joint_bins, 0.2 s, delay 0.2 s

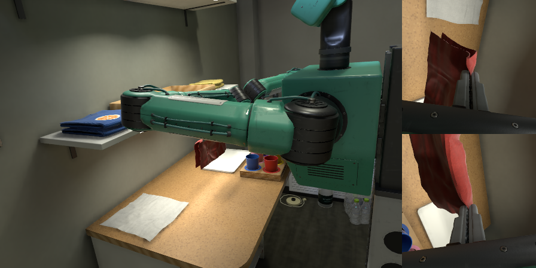R joints 88 61 -86 142 -133 84 -9, 508 -223 278, 70 3 -71, 71 3 70, 2. L joints 98 11 -95 122 53 -101 22, 503 -36 278, 70 4 -71, 71 3 70, 2. Torso joints 610. Base. Camera -31 801 601, 52 -80 -30, -85 -52 -10

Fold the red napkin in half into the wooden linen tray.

128 128 129 128 128 128 128 0 128 128 128 128 128 128 128 0 141 128 128 128
